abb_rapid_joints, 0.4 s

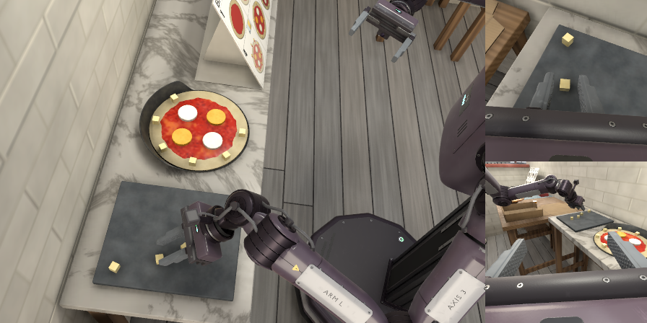R joints -51 55 47 132 -45 51 -138, 340 -195 214, 24 97 -7, 97 -23 10, 110. L joints 11 47 -7 104 -34 -69 -94, 593 424 65, 63 42 -65, 56 -83 0, 32. Torso joints 734. Base. Camera 410 675 905, 12 -52 -85, -93 -36 9
T_ROB_R: MoveAbsJ [-50.7,55.1,46.6,131.7,-45.1,50.5,-138.0], vmax, fine, tool0;
T_ROB_R: g_MoveTo 110.0;
T_ROB_L: MoveAbsJ [10.9,46.9,-7.3,104.2,-33.6,-68.5,-93.6], vmax, fine, tool0;
T_ROB_L: g_MoveTo 32.3;
Set_torso [734.4];
Set_base [0.0,0.0,0.0];

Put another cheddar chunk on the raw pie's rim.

T_ROB_R: MoveAbsJ [-50.7,55.1,46.6,131.7,-45.1,50.6,-138.0], vmax, fine, tool0;
T_ROB_L: MoveAbsJ [12.1,50.6,-15.2,100.0,-25.5,-63.4,-94.4], vmax, fine, tool0;
T_ROB_L: g_MoveTo 18.3;
Set_base [-0.1,0.1,0.0];
